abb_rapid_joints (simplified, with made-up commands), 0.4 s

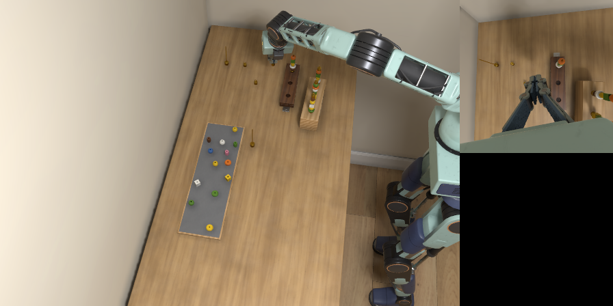R joints -12 58 -51 82 30 42 41, 611 -297 134, 11 -41 -91, -97 -22 -1, 0. Torso joints 439. Base. Camera 483 1000 1468, 13 -55 -83, -98 -18 -3
MoveAbsJ [-11.7,57.9,-50.6,81.6,30.0,41.9,40.6], v10, fine, tool0;
g_MoveTo 0.4;
Set_torso [438.8];
Set_base [0.0,0.0,0.0];

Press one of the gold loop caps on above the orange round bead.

MoveAbsJ [-10.1,56.0,-54.9,86.1,29.6,44.0,45.4], v200, fine, tool0;
g_MoveTo 0.0;
